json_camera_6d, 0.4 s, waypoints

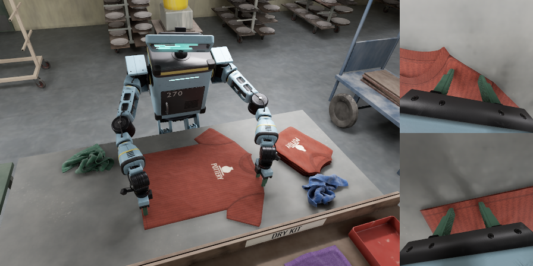R -274 372 1361, -3 76 65, -28 -63 72, 56. L 334 258 1503, -2 75 66, 28 64 -72, 56. Base. Camera 2004, 3 -75 -66
{"right": {"position": [-0.274, 0.372, 1.361], "rotation": [-0.959, 0.163, -0.232, -0.282, -0.633, 0.721], "gripper": 0.056}, "left": {"position": [0.334, 0.258, 1.503], "rotation": [0.959, -0.170, 0.225, 0.281, 0.637, -0.717], "gripper": 0.056}, "base": [0.000, 0.000, 0.000]}

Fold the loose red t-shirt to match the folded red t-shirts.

{"right": {"position": [-0.276, 0.381, 1.368], "rotation": [-0.956, 0.169, -0.239, -0.291, -0.631, 0.719], "gripper": 0.053}, "left": {"position": [0.334, 0.268, 1.509], "rotation": [0.959, -0.170, 0.225, 0.281, 0.638, -0.717], "gripper": 0.056}, "base": [0.000, 0.000, 0.000]}
